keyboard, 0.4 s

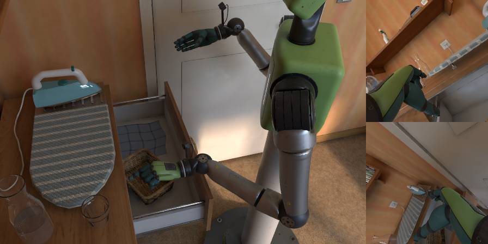R 16 691 1203, -67 13 -73, -67 31 68, 96, tips 15 -12 123, 21 106 124, 4 106 125, -13 107 122, -28 104 102. L -141 940 697, -74 65 -20, 62 76 17, 62, tips 15 7 124, 15 -96 126, 6 -43 74, -10 -40 66, -22 -39 60. Camera 1175, 0 68 73, 100 0 0

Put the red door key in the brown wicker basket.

L> d6 f23 w3 i2 q1 l9 x5 thumb 0 -4 -1 index 0 5 0 middle 0 0 1 ring 0 -1 1 little 0 0 -1
